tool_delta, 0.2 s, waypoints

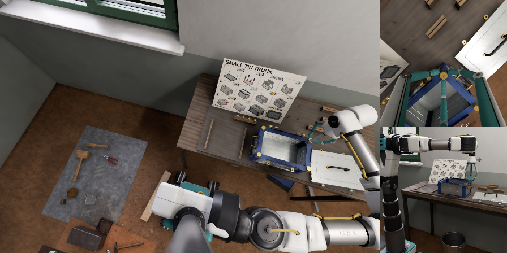R 609 916 281, 0 100 0, 0 0 -100, 26, tips 0 -20 199, 17 10 199, -17 10 200. Base. Camera 1054, -1 93 36, 100 1 0

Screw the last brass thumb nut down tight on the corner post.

R501500502500500500499t500501500i500500500m500500500 B500500500
